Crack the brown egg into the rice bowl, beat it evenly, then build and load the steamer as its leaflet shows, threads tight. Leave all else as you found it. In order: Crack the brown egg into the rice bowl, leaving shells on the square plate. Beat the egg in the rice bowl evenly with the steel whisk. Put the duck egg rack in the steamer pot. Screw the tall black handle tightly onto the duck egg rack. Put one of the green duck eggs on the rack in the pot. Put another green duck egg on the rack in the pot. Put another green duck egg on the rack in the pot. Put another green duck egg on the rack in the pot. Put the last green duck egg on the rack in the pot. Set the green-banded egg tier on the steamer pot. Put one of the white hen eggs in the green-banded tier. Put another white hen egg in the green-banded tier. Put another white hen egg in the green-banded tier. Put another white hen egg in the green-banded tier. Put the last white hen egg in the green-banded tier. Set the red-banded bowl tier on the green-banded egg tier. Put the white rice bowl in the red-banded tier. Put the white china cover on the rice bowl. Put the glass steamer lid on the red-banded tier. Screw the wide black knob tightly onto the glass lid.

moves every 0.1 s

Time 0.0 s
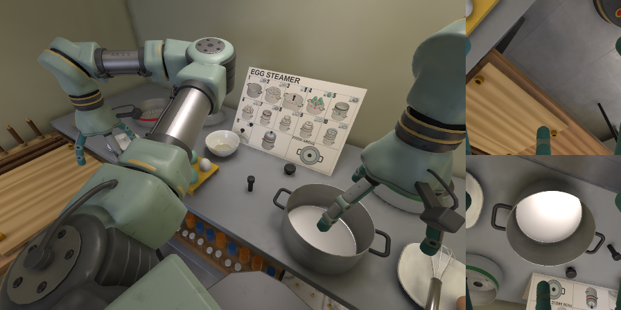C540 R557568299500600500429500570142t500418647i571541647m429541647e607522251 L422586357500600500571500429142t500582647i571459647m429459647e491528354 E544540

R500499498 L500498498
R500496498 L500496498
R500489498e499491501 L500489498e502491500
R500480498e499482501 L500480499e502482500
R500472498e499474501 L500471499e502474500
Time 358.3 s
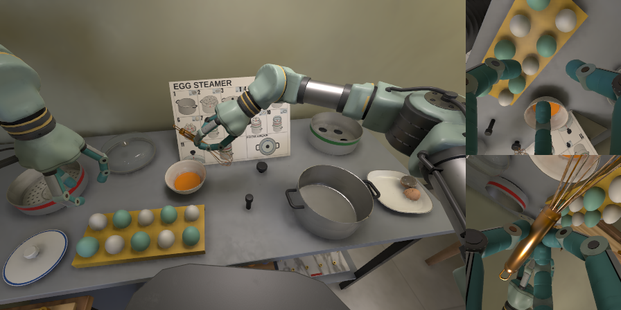C544 R483586354425565488524510403009t500477647i505504644m492504644e582545317 L423584317500600500404500530051t500534646i529484646m471483646e371514270 E504544

R565501492504484489500
R566502492505484489500
R566502493504484489500
R566502493504484488500
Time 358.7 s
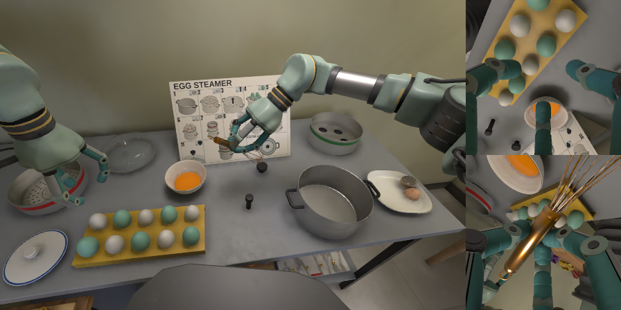C544 R506587351437575479543511410009t500477647i505504644m492504644e592540313 L422584317500600500404500530051t500534646i529484646m471483646e370514270 E504544

R566501493504483488500
R566502492505483488500
R566502492505484488500
R565502493505484489500e515481488
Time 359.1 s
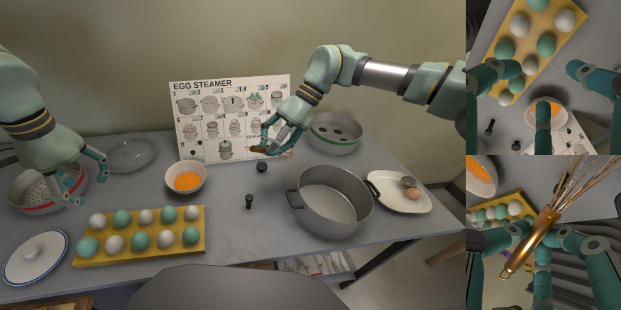C544 R527588349451583474559509419009t500477647i505504644m492504644e599534309 L422584317500600500404500530051t500534646i529484646m471483646e370514270 E504544

R565503493504484489500
R565503493505484489500
R565505492506484489500
R565507492507484490500
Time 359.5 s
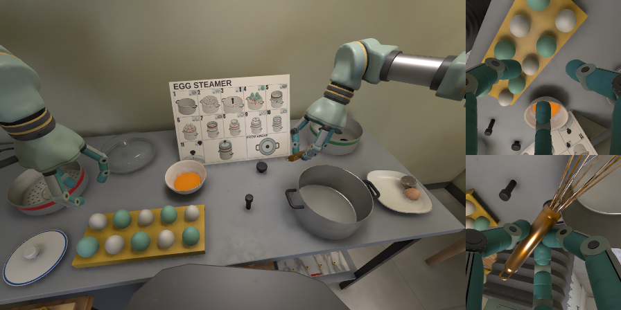C544 R552590346470591471575504434009t500477647i505504644m492504644e605529304 L422584317500600500404500530051t500534646i529484646m471483646e370514270 E504544

R564510491508484492500
R564511491509484493500
R564513491510484494500
R564513492510484494500
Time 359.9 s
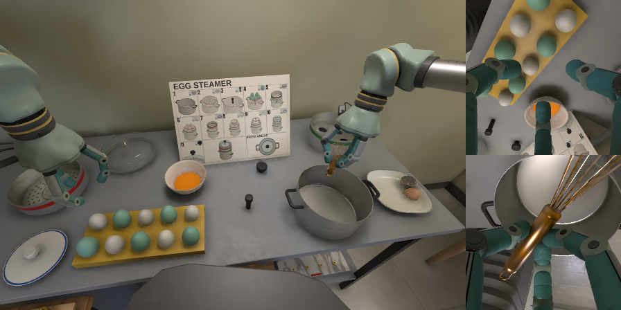C544 R575595344482596477587504450009t500477647i505504644m492504644e615527296 L422584317500600500404500530051t500534646i529484646m471483646e370514270 E504544

R563514492510484495500
R563513492510484495500
R563514492510485495500
R563514492510485494500
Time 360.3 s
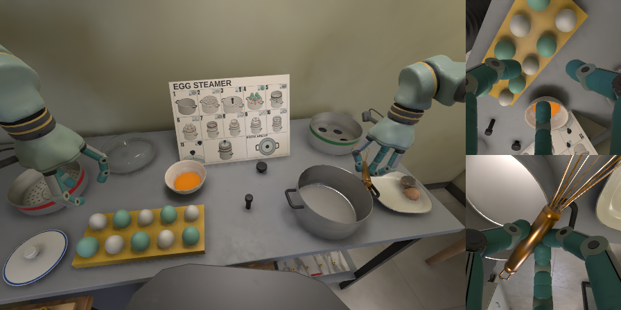C544 R597600342491599486595504468009t500477647i505504644m492504644e625528286 L422584317500600500404500530051t500534646i529484646m471483646e370514270 E504544

R563515491510485494500
R561517491510484495500
R560522491510485496500
R558526492510486497500
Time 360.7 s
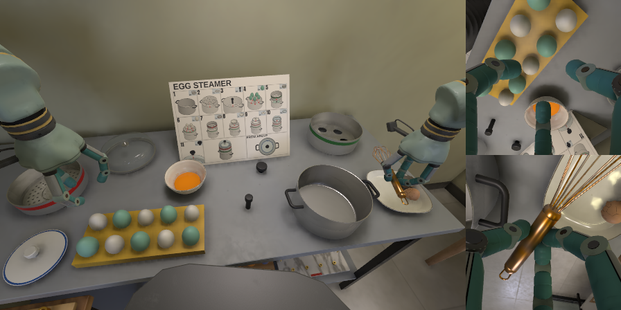C544 R619607340499600497599501487009t500477647i505504644m492504644e633532275 L422584317500600500404500530051t500534646i529484646m471483646e370514271 E504544

R552527493509488498500
R542523494507490499500
R526514496505493499500
hold
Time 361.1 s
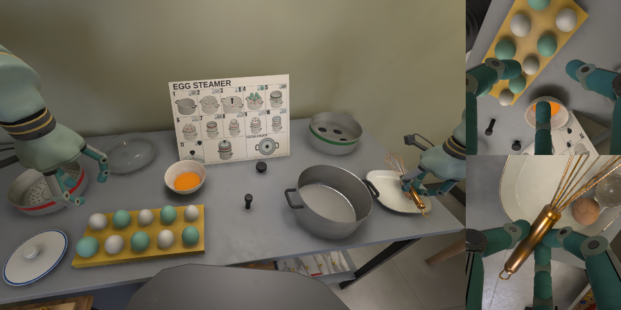C544 R633615338500600505600500498009t500477647i505504644m492504644e638538267 L422584317500600500404500530051t500534646i529484646m471483646e370514271 E504544

hold
hold
hold
hold
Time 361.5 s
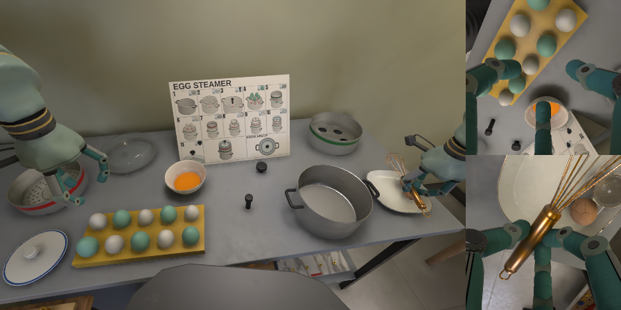C544 R633615338500600506600500498009t500477647i505504644m492504644e639539266 L422584317500600500404500530051t500534646i529484646m471483646e370514271 E504544

R499499499
R498499499
hold
R498498499
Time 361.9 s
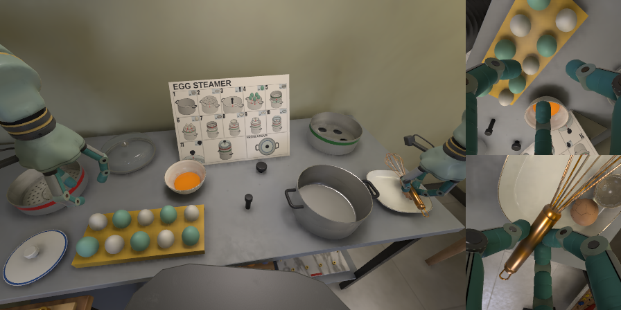C544 R632615338500600506600500498009t500477647i505504644m492504644e639539267 L422584317500600500404500530051t500534646i529484646m471483646e370514271 E504544

hold
hold
R501509500498498500500
R502520501496497500500
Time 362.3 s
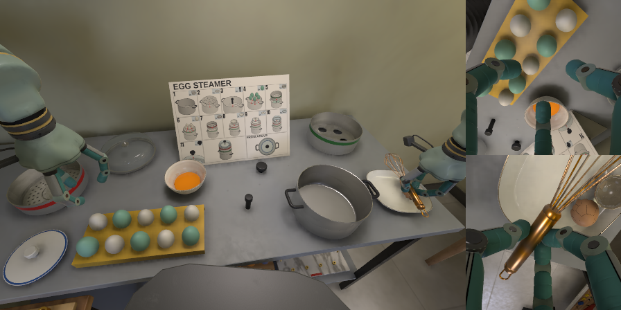C544 R633617338500600505600500499009t500477647i505504644m492504644e639539267 L422584317500600500404500530051t500534646i529484646m471483646e370514271 E504544

R502528500496497500500
R501527500
R500521499499499500500
R499515499
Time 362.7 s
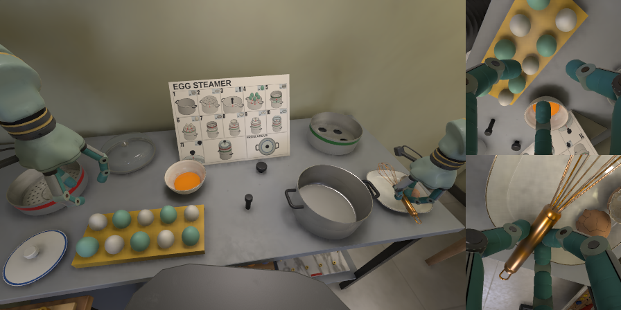C544 R633626338500600501600500502009t500477647i505504644m492504644e637543271 L422584317500600500404500530051t500534646i529484646m471483646e370514270 E504544

hold
hold
R500499499
hold
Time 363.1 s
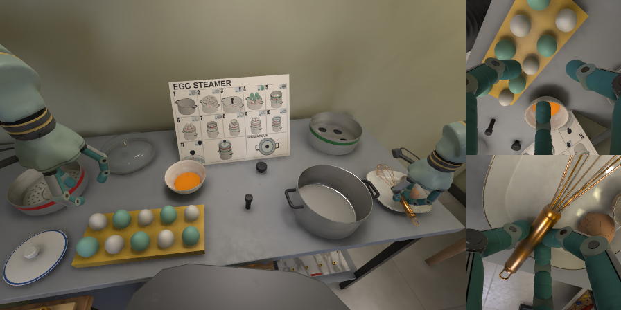C544 R633628339500600501600500502009t500477647i505504644m492504644e637544272 L422584317500600500404500530051t500534646i529484646m471483646e370514271 E504544

hold
hold
E502500
R499498499 E518500
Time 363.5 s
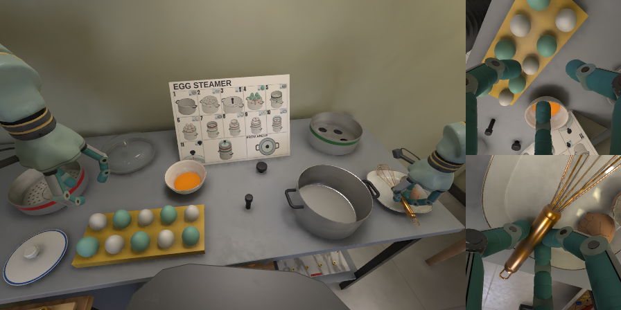C544 R633628338500600501600500501009t500477647i505504644m492504644e637544271 L423584318500600500405500530051t500534646i529484646m471483646e370514271 E504544

E548500
E582500
E608500
E616500
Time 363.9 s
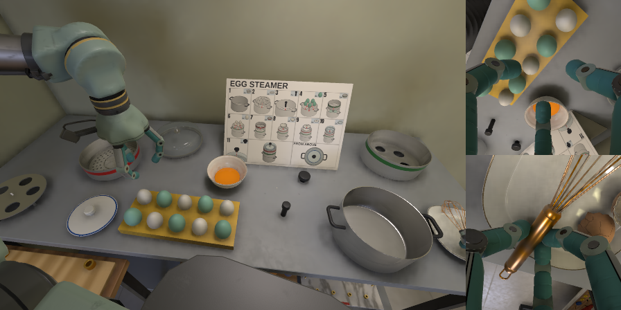C544 R660628292500600501596500471009t500477647i505504644m492504644e643544228 L453584338500600500418500558051t500534646i529484646m471483646e389514309 E522544

E603500
E571500
hold
hold
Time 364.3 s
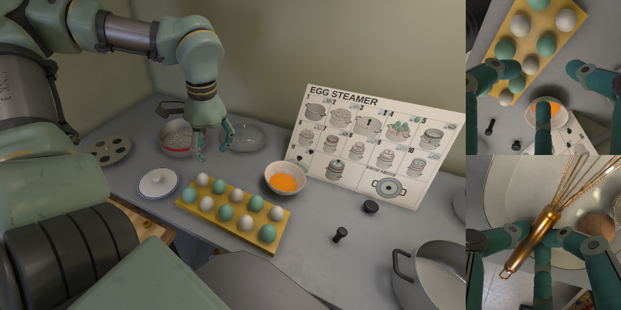C544 R672628243501600501583500444009t500477647i505504644m492504644e636544186 L487584347500600500439500579051t500534646i529484646m471483646e418514339 E539544

hold
hold
hold
Ri496484493
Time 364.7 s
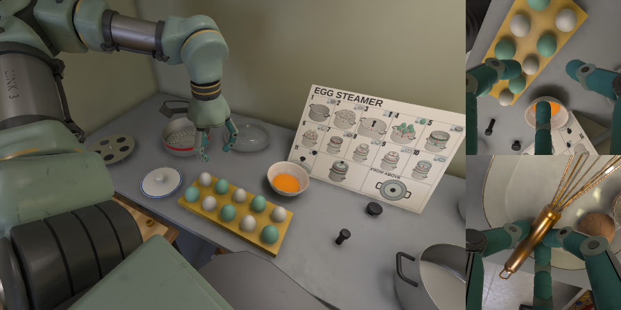C544 R672628241501600501582500443009t500477647i505504644m492504644e636544184 L489584347500600500440500580051t500534646i529484646m471483646e419514340 E540544

Ri497484493m504486493
Ri496484493m504487494 Lt500505502i505497502m495498502
Ri497484493m503487494 Lt500518504i517490504m483491504
Ri496484493m504487494 Lt500533503i531482503m469482503
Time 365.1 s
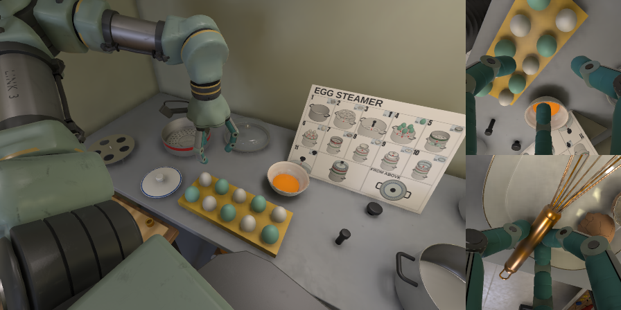C544 R672628241501600501582500443009t500477647i505504644m492504644e636544185 L489584347500600500440500580073t500545650i539478649m461478649e419514340 E540544

Ri497484493m503487494 Lt500538499i532481499m468481499
Rm504487494 Lt500530496i527484496m473484496
hold
Lt500508498
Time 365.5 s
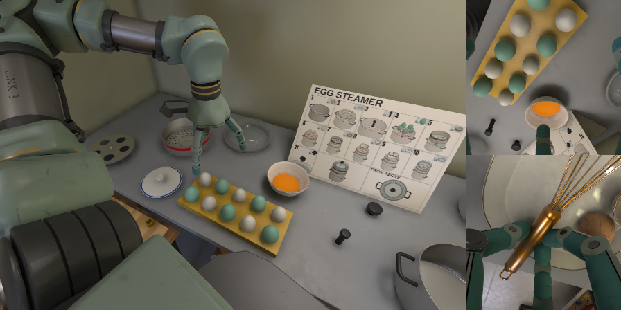C544 R672628241501600501582500443009t500477647i505504644m492504644e636544184 L489584347500600500440500580142t500580647i569460647m431460647e419514340 E540544

hold
hold
Rt500522489i496486494m504490495 L483503507t500497500i498501500m502501500e486518499
Rt500509496i498495498m501495498 L467508515t500486500i490506500m509505500e469537496
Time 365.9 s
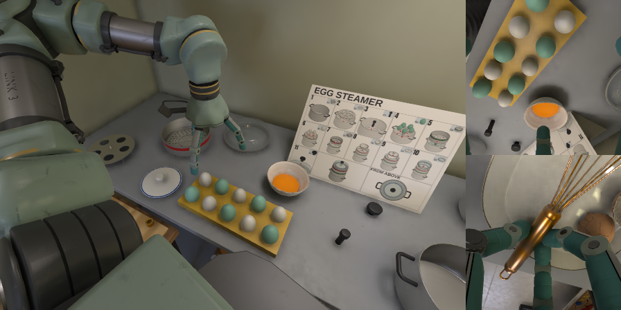C544 R672628241501600501582500443009t500477647i505504644m492504644e635544185 L488584348500600500440500580142t500582647i570459647m430459647e418515340 E540544

Rt500499500i501500500m499500500 L450514523t500487500i489506500m510506500e457559492
Rt500498500i502501500m498501500 L443516526t500490500i490506500m510506500e457567488
Rt500498500i503501500m497501500 L440517528t500494500i491506500m509505500e461569484
Rt500497499i504502500m497502500 L440517528t500495500i490506500m510506500
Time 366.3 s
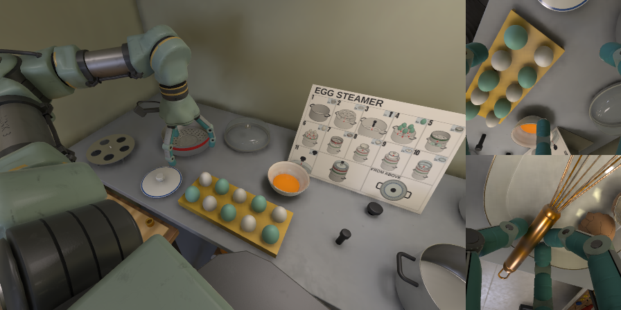C544 R672628241501600501582500443014t500474647i506506644m490505644e636544184 L470589356501600499440501580118t500567647i558467647m442466647e403538336 E540544

Rt500495499i515507501m490506501 L441517527t500495500i490506500m510505500
R500498499i515507502m490506502e499501503 L441517527t500494500i490505500m509505500e478543477
R500491499t500499500m491506502 L440516527t500493500i490506500m510506500e480528477
R500482499t500503501 L438516527t500492500i490506500m510506500e481514477
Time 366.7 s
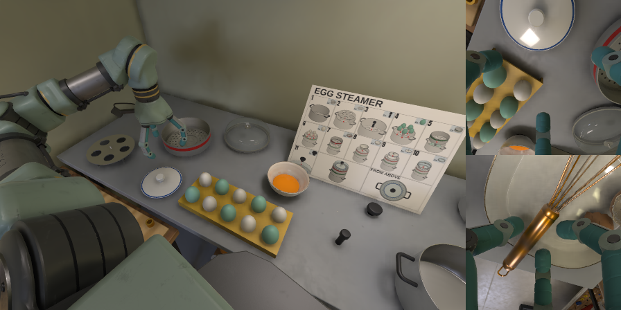C544 R672627241501600501582500443035t500470646i520513646m480511646e636544184 L447597368501600499440501580092t500559647i544475647m455474647e394556328 E540544

R499470498t500505500 L438516528t500492500i490506496m510506498e485512480
R497459498 L439516528t500491500i490506492m510506493
R488453498500498500500i501500501m499501501 L440515529t500492500i489506488m510506489
R477453498500496500500 L440516528t500491499i490506489m511506488
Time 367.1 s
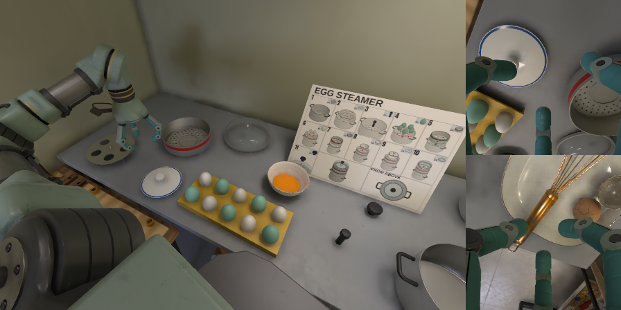C544 R671615241501600501582500443035t500474646i522513646m478513646e635539181 L429602377501600499440501580067t500550647i532482640m467481641e389560321 E540544

R462459496500493500500 L440516528t500489493i490505493m510506492e498502497
R452464495500491500500 L440516528t500488490i491505497m510506496e500501499
R445469494499490500500 L440516528t500487487i490505499m509505498e504499506
R444470493499490501500 L441516528t500488491i489506499m511506499
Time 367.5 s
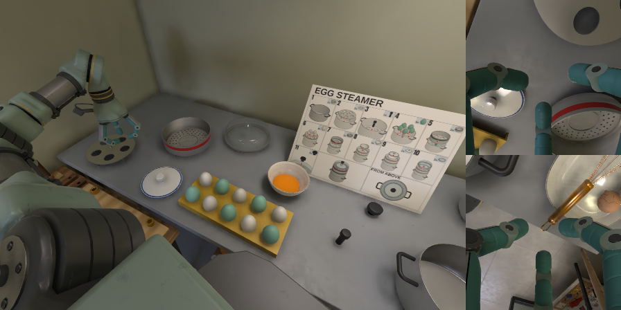C544 R654601239502600501588499453036t500474646i522513647m478513647e632534173 L406609388501600499440501580036t500533635i519489633m480488633e389560320 E540544

R443470493499490501500 L442516529t500491496i491505500m509505500
R444470494499489501500 L443516528t500494499i496503500m504503500
R444470494499489501500 L448513525t500495500i497502500m504502500
R445471494499490501500 L455510521t500495500m502501500
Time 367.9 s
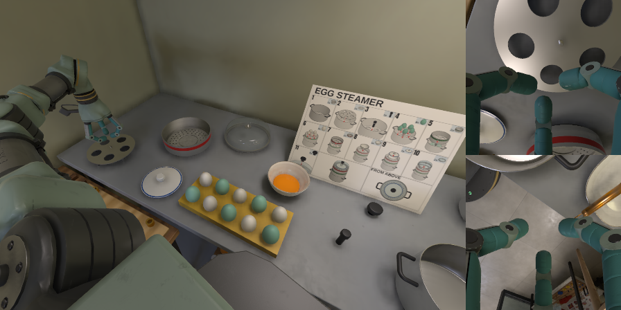C544 R634590238501600500594499465036t500474646i522513647m478513647e630531167 L387615397501600498440502580021t500524633i513493633m486492633e393555327 E540544

R450474494500491501500 L471505514502500501500t500493500
R458478494500493501500 Lt500494500
R474486495500495501500 Lt500494500
L500497499t500497500
